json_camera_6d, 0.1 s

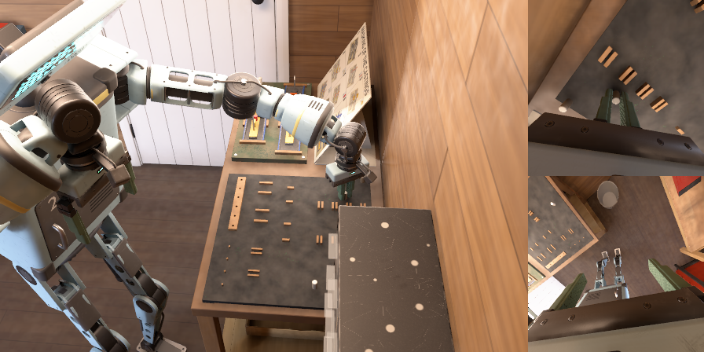R -261 58 860, 5 71 70, -47 64 -61, 110. L 234 53 1490, 5 71 70, -92 31 -25, 14. Base. Camera 1124, -5 -71 -70
{"right": {"position": [-0.261, 0.058, 0.860], "rotation": [0.883, 0.298, -0.362, -0.466, 0.639, -0.612], "gripper": 0.110}, "left": {"position": [0.234, 0.053, 1.490], "rotation": [0.397, 0.631, -0.666, -0.916, 0.311, -0.252], "gripper": 0.014}, "base": [0.000, 0.000, 0.000]}

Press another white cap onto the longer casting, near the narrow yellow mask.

{"right": {"position": [-0.261, 0.058, 0.860], "rotation": [0.883, 0.298, -0.362, -0.466, 0.639, -0.612], "gripper": 0.110}, "left": {"position": [0.234, 0.052, 1.490], "rotation": [0.397, 0.631, -0.666, -0.917, 0.312, -0.251], "gripper": 0.000}, "base": [0.000, 0.000, 0.000]}
